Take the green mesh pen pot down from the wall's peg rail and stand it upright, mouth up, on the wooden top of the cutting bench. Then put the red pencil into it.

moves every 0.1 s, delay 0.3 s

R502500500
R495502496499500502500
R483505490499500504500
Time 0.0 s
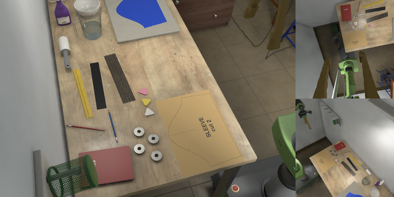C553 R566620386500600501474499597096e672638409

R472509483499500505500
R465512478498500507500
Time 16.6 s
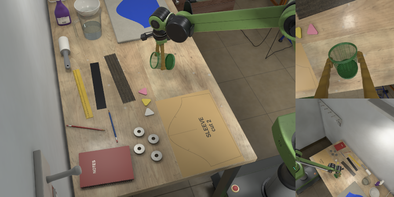C553 R519778517500600500473500596082e631658449

R501494501495500518500
R501495501495500518500
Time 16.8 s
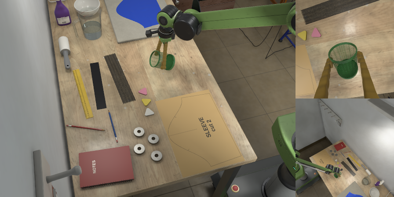C553 R519777517487599496473500596082e636655449

R502496500494500518500
R501497500494500517500
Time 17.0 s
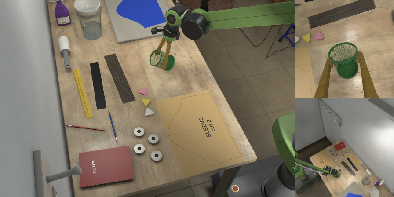C553 R519776517474596493473500596082e641653449

R501498501495500518500
R502498500495500518500
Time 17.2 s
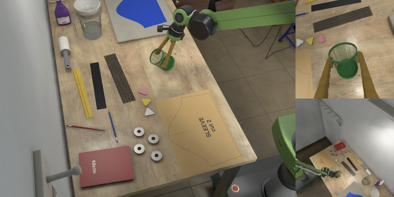C553 R519776517464593490473500596082e645651449

R502499500495500518500
R502500501494500517500
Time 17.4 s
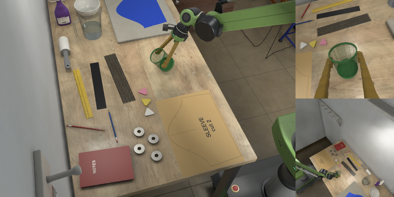C553 R519775517449585486473500596082e647650449

R502500501494500517500
R503501501495500518500
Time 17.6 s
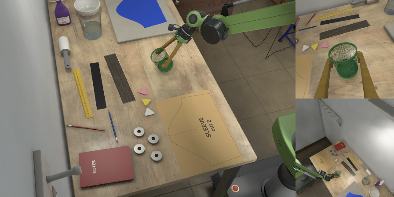C553 R519775517438577483473500596082e649650451

R502502500495499517500
R502501501495499515500
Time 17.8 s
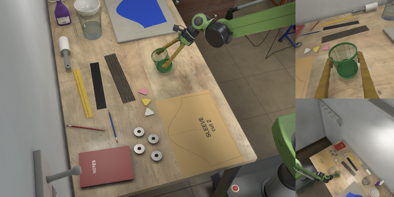C553 R519775517429567480473500596082e649650453

R502501501496500513500
R503500501498500508500
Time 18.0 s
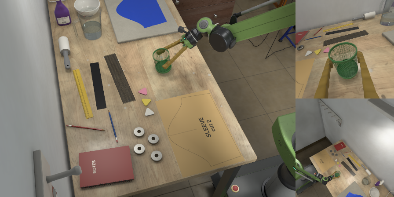C553 R519776517422559479473500596082e649652456

hold
R501499500
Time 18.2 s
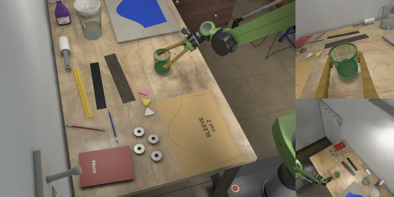C553 R519776517415546476473500596082e647654460

hold
hold
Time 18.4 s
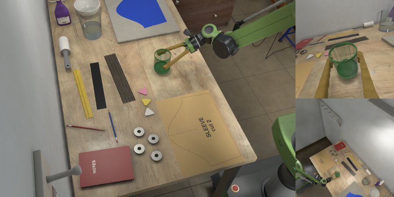C553 R520777517412542476473500596082e646656463

hold
R501504500500500499500
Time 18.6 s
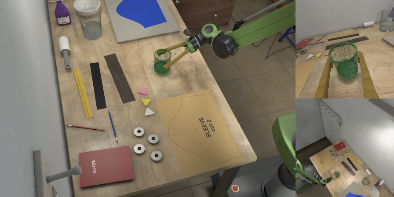C553 R520777517413542475473500596082e646656463

R501508500
R501508500501500499500
R501506501501500499514
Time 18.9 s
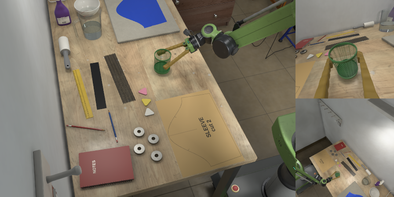C553 R520777517413542475473500596082e646656463

R501503501
hold
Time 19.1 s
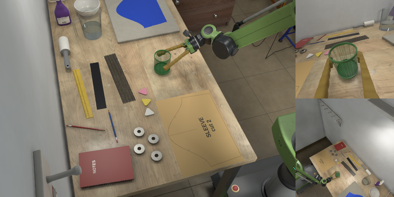C553 R520779517413543475473500596082e645657464

hold
hold
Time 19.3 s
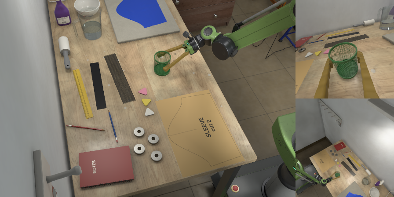C553 R520780517413543476473499596082e644657464

hold
R501499500
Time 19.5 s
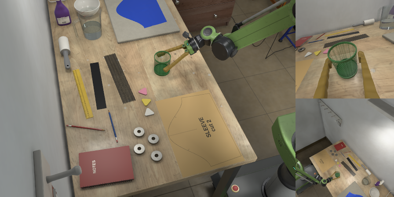C553 R520781517413544476473499596094e644657464

hold
hold
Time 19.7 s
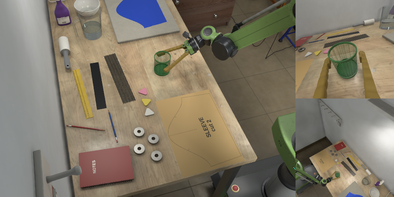C553 R520781517413544476473499596096e644657464

R503485501500500499500
R505469502500501498500
R507457502500502498500
R505454501500502498460
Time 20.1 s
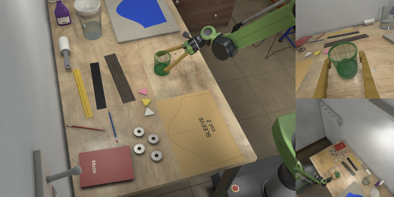C553 R520780517413544476473499596096e644657464

R498454494500503497460
R488460485500504495460
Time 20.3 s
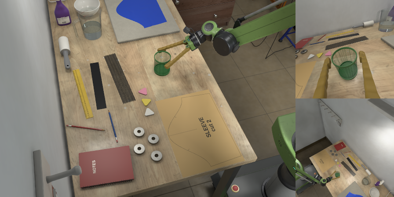C553 R521772517414546477474500596096e648654460

R475477475500505494500
R466494467500505493460
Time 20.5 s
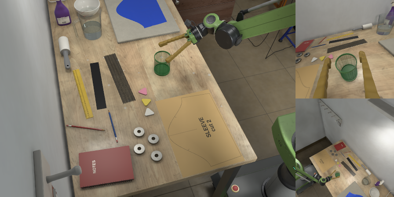C553 R521762517415548478475501597096e653649454

R462503465501505493460
R463504465501505494460
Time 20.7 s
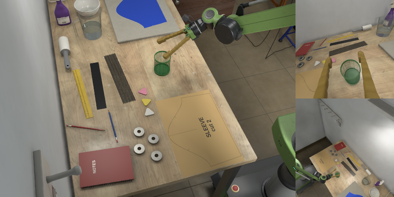C553 R517754513417552480478502598086e658646447

R463504465500505494460
R462505465500505493465
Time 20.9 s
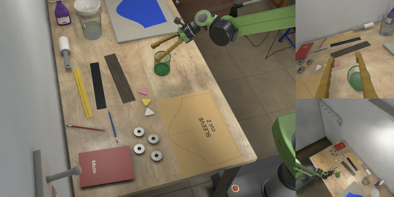C553 R509754505420557484482503598068e657645443

R463505464501505493500
R463504464500504493500
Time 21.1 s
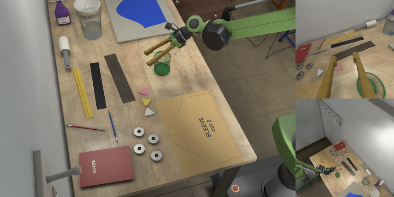C553 R500755498422561487486503599050e655645439

R462505465500504493500
R463505466500505493500
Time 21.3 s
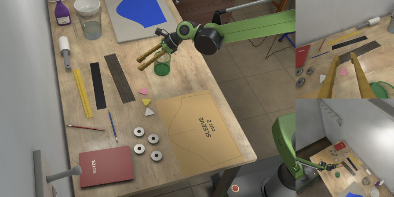C553 R492757490425566490490503599032e651645437

R463504464501505493500
R462504464501504493500
